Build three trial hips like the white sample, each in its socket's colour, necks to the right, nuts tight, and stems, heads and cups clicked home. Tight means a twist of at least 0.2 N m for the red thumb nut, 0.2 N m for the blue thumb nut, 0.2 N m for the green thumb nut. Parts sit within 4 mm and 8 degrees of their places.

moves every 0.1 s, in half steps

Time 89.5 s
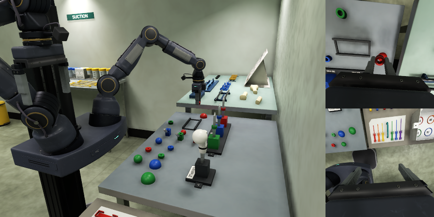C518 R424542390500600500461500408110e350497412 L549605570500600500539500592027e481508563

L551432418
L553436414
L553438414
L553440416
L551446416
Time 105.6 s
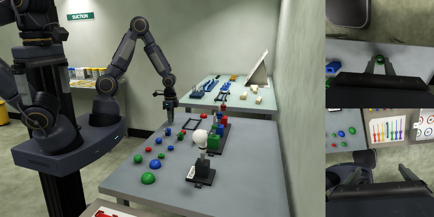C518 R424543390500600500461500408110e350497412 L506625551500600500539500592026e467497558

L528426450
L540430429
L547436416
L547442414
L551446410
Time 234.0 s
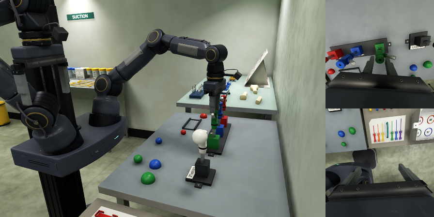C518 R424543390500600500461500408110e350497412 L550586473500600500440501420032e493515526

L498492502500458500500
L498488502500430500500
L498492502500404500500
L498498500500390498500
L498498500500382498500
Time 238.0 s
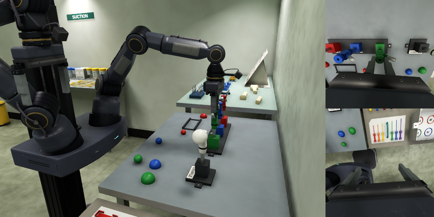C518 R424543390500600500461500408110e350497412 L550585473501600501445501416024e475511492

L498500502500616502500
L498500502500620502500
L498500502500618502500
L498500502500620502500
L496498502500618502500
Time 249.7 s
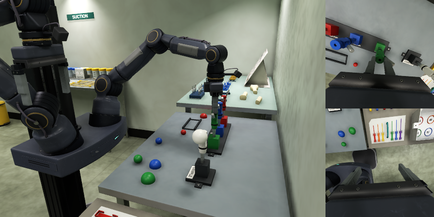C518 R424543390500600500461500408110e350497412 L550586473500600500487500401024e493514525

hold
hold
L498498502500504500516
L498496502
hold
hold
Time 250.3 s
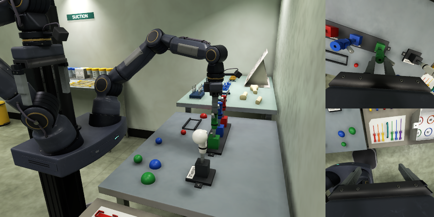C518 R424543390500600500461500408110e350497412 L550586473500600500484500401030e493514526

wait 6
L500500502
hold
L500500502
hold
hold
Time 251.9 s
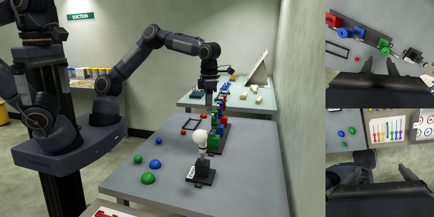C518 R424543390500600500461500408110e350497412 L544583477500600500494500400040e489509530

L450534566498440500508
L450550574500432500500
L452554574500430500500
L454558575500430500500
L454560575500430500500
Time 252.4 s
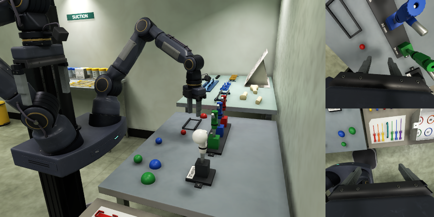C518 R424543390500600500461500408110e350497412 L530598498501600500558500418048e479501541

L456562573500430500500
L458562569500434500500
L465556561500442500500
L472548550500454500500
L481538531500472500500
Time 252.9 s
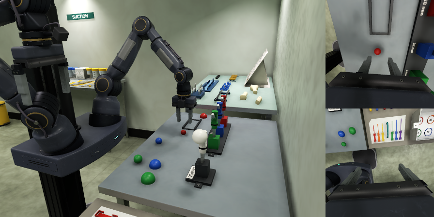C518 R424543390500600500461500408110e350497412 L521613513501600500591500458048e476499545

L489526515500486500500
hold
L498502502
hold
hold
L498506502
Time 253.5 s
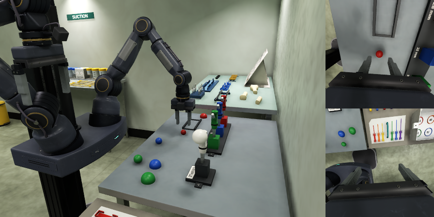C518 R424543390500600500461500408110e350497412 L521616514501600500592500462048e477500545

L498514502
L498528502
L498538500500500502500
L498536500
L498530502498500500460
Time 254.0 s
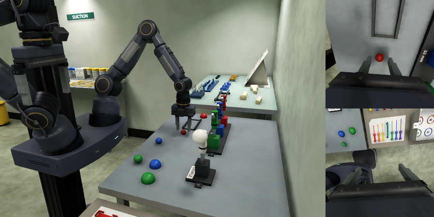C518 R424543390500600500461500408110e350497412 L520624514499600500592501462048e482503543

L498520502498500498460
L498512502500500500460
hold
L498500500
hold
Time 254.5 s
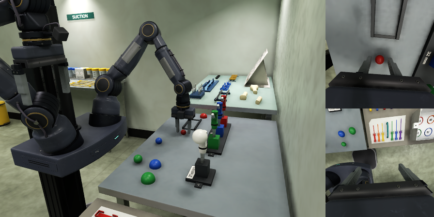C518 R424543390500600500461500408110e350497412 L520627514499600500592500462048e484505542

hold
hold
L498498502500500500464
hold
hold
L500500500
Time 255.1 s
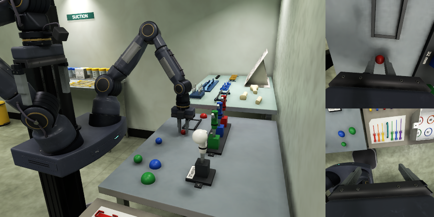C518 R424543390500600500461500408110e350497412 L520627514499600500592501462026e484505542

hold
hold
L498486502
L498470502
L502444500500500498500
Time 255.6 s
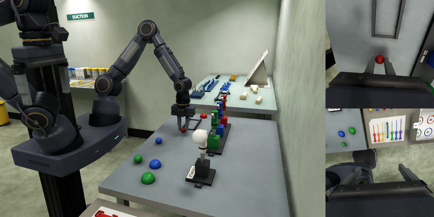C518 R424543390500600500461500408110e350497412 L520623514499600500592500462026e482503543

L506422500504502498500
L520402500510502497500
L538394501517500493500
L558400503527500488500
L578410502535500485500
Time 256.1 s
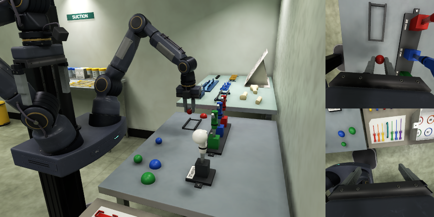C518 R424543390500600500461500408110e350497412 L531597514507599516592500461026e472496543

L596426502544500481500
L606440503548498480500
L612450503550500478500
L608458503548500478500
L594468506542500481500
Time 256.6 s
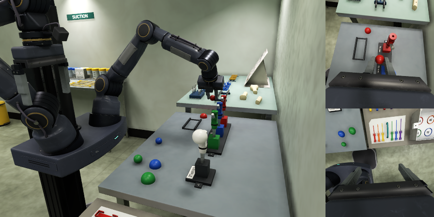C518 R424543390500600500461500408110e350497412 L559582515522581554593500462026e483504523

L574478508533500485500
L549492512523502490500
L525502512510502495500
L509504511
L502502504500500498500
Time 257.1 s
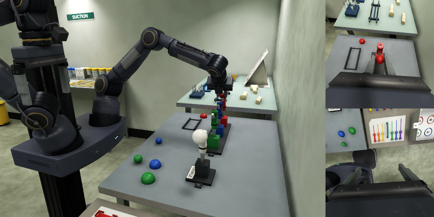C518 R424543390500600500461500408110e350497412 L568581517527571565592500462026e488512515

hold
hold
L500500502
L500502504
L500504506
L500504506
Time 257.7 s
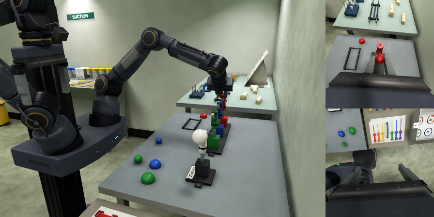C518 R424543390500600500461500408110e350497412 L569582517527571565592500462026e488512515

L499504508
L499506508
L501506508
L501506508
L501506508
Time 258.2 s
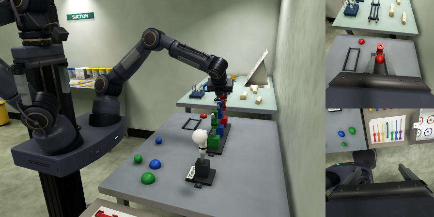C518 R424543390500600500461500408110e350497412 L569583519527571565592500462026e489512515

L501508508
L503510510
L503512512500500502500
L505514514
L505514514
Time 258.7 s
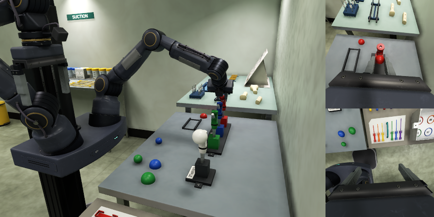C518 R424543390500600500461500408110e350497412 L569585520527571565592500462026e490513515

L505514514
L505518516
L506520521
L508522523
L508526525
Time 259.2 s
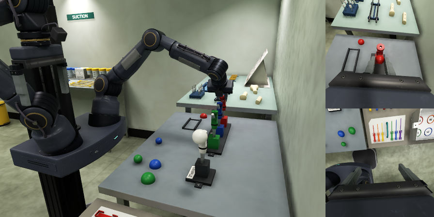C518 R424543390500600500461500408110e350497412 L570585521527571565592500462026e490513516

L510526525
L510526525
L510530529
L502502504
hold
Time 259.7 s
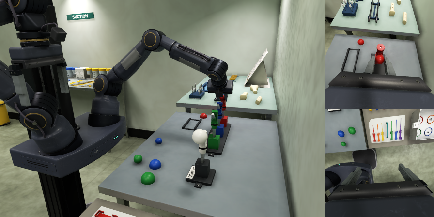C518 R424543390500600500461500408110e350497412 L570586521527571565592500462026e490514516

hold
hold
hold
hold
L500502506500500500516
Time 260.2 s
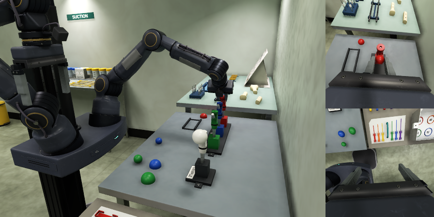C518 R424543390500600500461500408110e350497412 L570586521527571565592500462026e490513516

hold
hold
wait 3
L498498500
hold
hold
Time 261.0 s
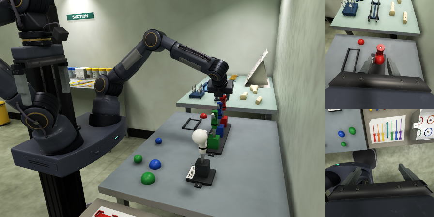C518 R424543390500600500461500408110e350497412 L570586521527571565592501462042e490513516

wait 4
L498500500
hold
hold
hold
L498486500
L494474496
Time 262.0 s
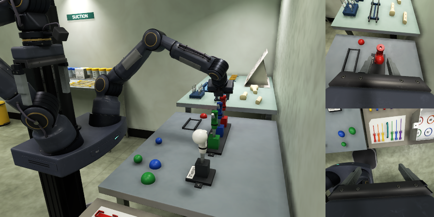C518 R424543390500600500461500408110e350497412 L570584521527571565592501462042e490513516

L477464488496500502500
L455466480490500503510
L426484472481500507500
L402506466475500510500
L393524461473500512500
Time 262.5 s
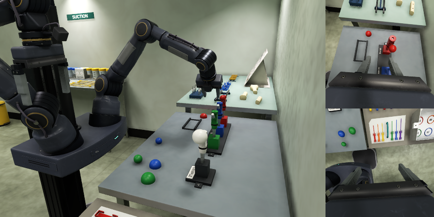C518 R424543390500600500461500408110e350497412 L552581513523581553592500461052e481503522

L389536461471500512500
L387544463471500514500
L391544463471500514500
L391548463471500514500
L392550465471500512500
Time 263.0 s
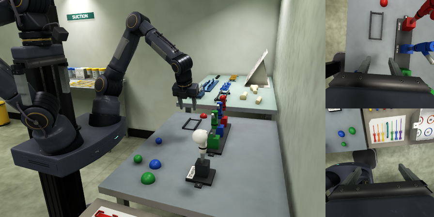C518 R424543390500600500461500408110e350497412 L523593503513594530592500461052e471494531

L394550465471498512500
L393552463471500512500
L396554466473500512500
L400556468475500512500
L418554473479500510500
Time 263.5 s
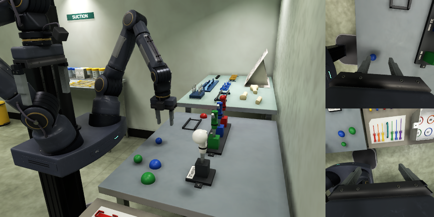C518 R424543390500600500461500408110e350497412 L496608494503600507592499461052e466492536

L441548481483500507500
L465538489490500505500
L484526497
L496512500
L498504502
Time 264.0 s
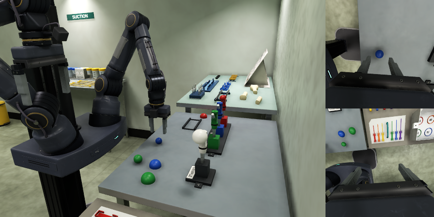C518 R424543390500600500461500408110e350497412 L490615491500600500592500461052e469494534

hold
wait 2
L498506502
L498514502498500500500
L498528502
L498536502
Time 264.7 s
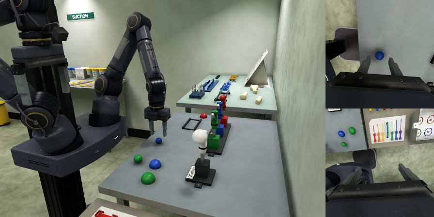C518 R424543390500600500461500408110e350497412 L489620491500600500592500461052e472495532

L498538500
L500530500500498500460
L500520502500498500460
L500510502500500500460
L498506502
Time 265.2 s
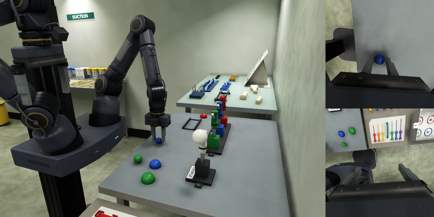C518 R424543390500600500461500408110e350497412 L489626491500600500592500462031e476498526

L498502502500500500463
L498500502
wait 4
L498488502
L500472502
L512448499504500498500
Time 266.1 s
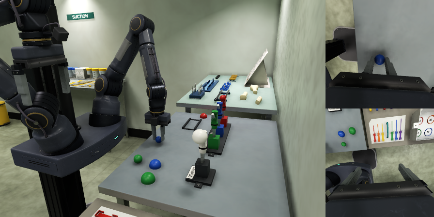C518 R424543390500600500461500408110e350497412 L489623491500600500592500462030e475497528

L528432496508500495500
L553422494517500491500
L573422492525500490500
L589428489529500488500
L597432490531500486500
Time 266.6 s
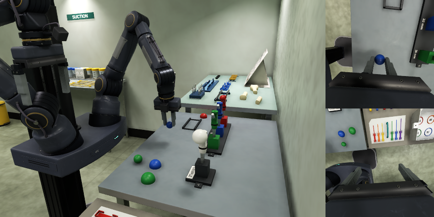C518 R424543390500600500461500408110e350497412 L505604489507598517592500462030e470494529

L599438490533500487500
L601440490533500485500
L603442488533502485500
L605442490535500485500
L607446493535500485500
